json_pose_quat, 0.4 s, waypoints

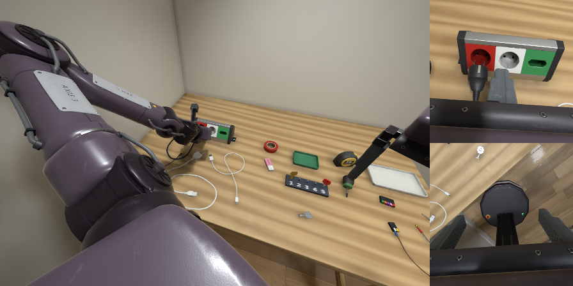R 375 5 361, 0 0 -100, 0 -100 0, 110. L 406 559 85, 64 45 -62, 58 -82 0, 0. Camera 102 69 585, 42 57 -71, 81 -59 0
{"right": {"position": [0.375, 0.005, 0.361], "rotation": [0.001, 1.000, 0.000, -0.001], "gripper": 0.110}, "left": {"position": [0.406, 0.559, 0.085], "rotation": [0.131, -0.857, -0.272, -0.417], "gripper": 0.000}}

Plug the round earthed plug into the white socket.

{"right": {"position": [0.375, 0.004, 0.361]}, "left": {"position": [0.392, 0.599, 0.071], "rotation": [0.179, -0.793, -0.278, -0.511], "gripper": 0.040}}
